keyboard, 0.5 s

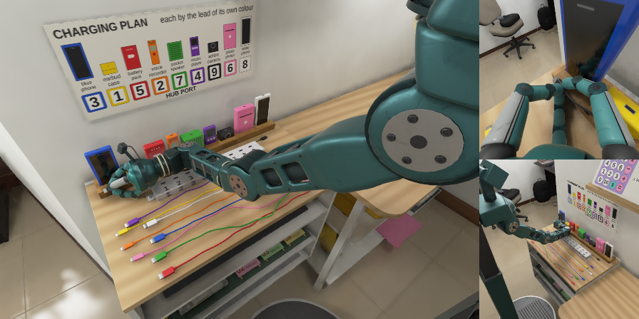R -360 557 493, -87 48 -3, 27 55 79, 4, tips 0 -1 144, 13 7 151, -12 7 151. Base. Camera 592, 1 67 74, 100 -1 0

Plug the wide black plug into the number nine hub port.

> d4 r7 s6 z12 index -2 1 -1 middle 1 1 0
